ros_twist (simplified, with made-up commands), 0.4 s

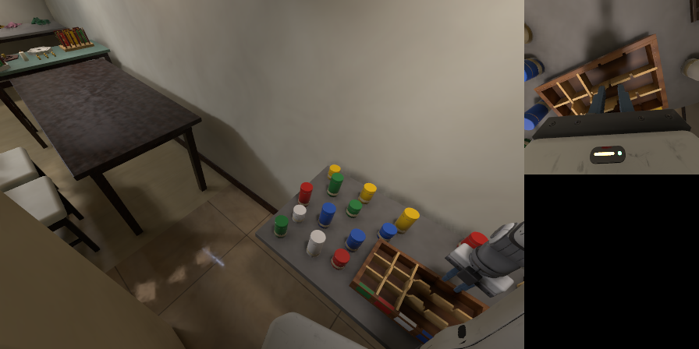R 428 -201 119, 1 0 -100, -59 -81 -1, 22. Base. Camera -3 185 773, 64 30 -71, 42 -91 0

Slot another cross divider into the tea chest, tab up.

twist: {linear: {x: 0.048, y: -0.186, z: 0.025}, angular: {x: -0.01, y: 0.01, z: -0.70}}
gripper: {position: 0.022}
cmd_vel: {linear: {x: 0.000, y: 0.000}, angular: {z: 0.000}}
